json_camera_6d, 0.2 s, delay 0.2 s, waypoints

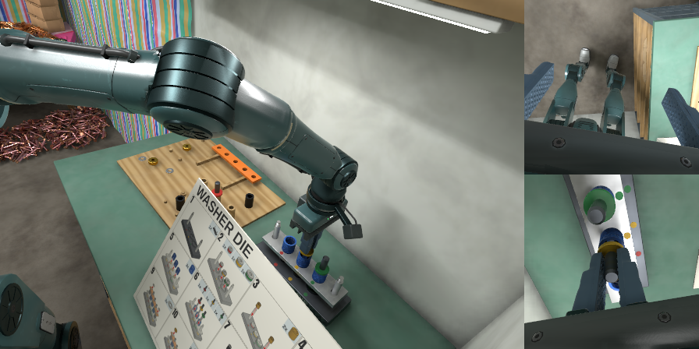R 99 150 673, -12 77 62, -75 34 -57, 13. L -703 -345 619, -12 78 62, 94 -12 33, 110. Base. Camera 637, 12 -78 -62
{"right": {"position": [0.099, 0.150, 0.673], "rotation": [0.651, 0.536, -0.537, -0.749, 0.339, -0.570], "gripper": 0.013}, "left": {"position": [-0.703, -0.345, 0.619], "rotation": [-0.329, -0.616, 0.716, 0.937, -0.115, 0.331], "gripper": 0.110}, "base": [0.000, 0.000, 0.000]}

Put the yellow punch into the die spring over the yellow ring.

{"right": {"position": [0.098, 0.160, 0.681], "rotation": [0.658, 0.530, -0.536, -0.743, 0.342, -0.575], "gripper": 0.006}, "left": {"position": [-0.703, -0.345, 0.619], "rotation": [-0.329, -0.616, 0.716, 0.937, -0.115, 0.331], "gripper": 0.110}, "base": [-0.001, 0.000, 0.000]}
